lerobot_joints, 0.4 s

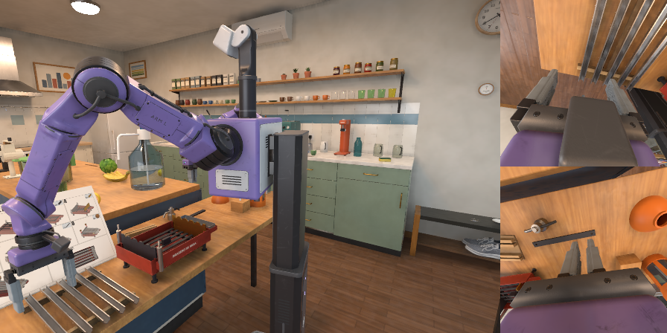R joints 131 51 26 101 94 69 25, 500 -341 184, 0 0 -100, -24 -97 0, 16. L joints 149 47 -21 104 -36 -45 -6, 379 516 129, -7 3 -100, -22 -97 -1, 94. Torso joints 836. Base. Camera -255 868 540, 32 -93 -20, -95 -32 -1
{"right_j1.pos": 130.8, "right_j2.pos": 50.7, "right_j3.pos": 26.3, "right_j4.pos": 100.8, "right_j5.pos": 93.6, "right_j6.pos": 68.7, "right_j7.pos": 24.7, "right_grip.pos": 17, "left_j1.pos": 149.1, "left_j2.pos": 46.9, "left_j3.pos": -21.2, "left_j4.pos": 103.7, "left_j5.pos": -36.3, "left_j6.pos": -44.7, "left_j7.pos": -5.5, "left_grip.pos": 100, "t1.pos": 836.0, "forward.pos": 0.0, "left.pos": 0.0, "turn_left.pos": 0.0}

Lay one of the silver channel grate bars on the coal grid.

{"right_j1.pos": 130.8, "right_j2.pos": 50.6, "right_j3.pos": 26.4, "right_j4.pos": 100.8, "right_j5.pos": 93.6, "right_j6.pos": 68.7, "right_j7.pos": 24.7, "right_grip.pos": 17, "left_j1.pos": 148.2, "left_j2.pos": 54.3, "left_j3.pos": -19.7, "left_j4.pos": 104.1, "left_j5.pos": -47.2, "left_j6.pos": -39.8, "left_j7.pos": -3.9, "left_grip.pos": 100, "t1.pos": 835.6, "forward.pos": 0.0, "left.pos": 0.0, "turn_left.pos": 0.0}
